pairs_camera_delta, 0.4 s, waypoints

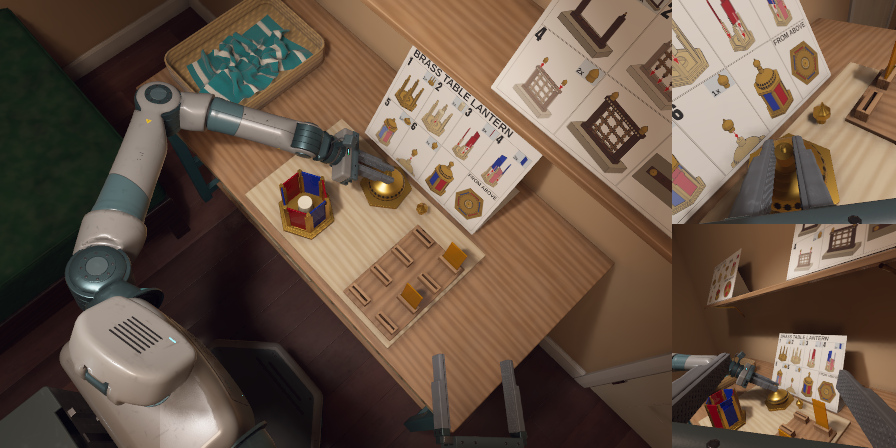R 238 244 945, 0 -90 43, 93 16 33, 128. L 135 -129 1422, 79 26 55, -5 93 -36, 21. Base. Camera 2166, 0 -37 -93

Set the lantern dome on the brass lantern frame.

R: position x=+0 y=+0 z=+0 | L: position x=-6 y=-12 z=-29 rotation rx=-0.1 ry=+0.2 rz=-0.1 grip=-21 | base forward=+0 left=+0 turn_left=+0.0
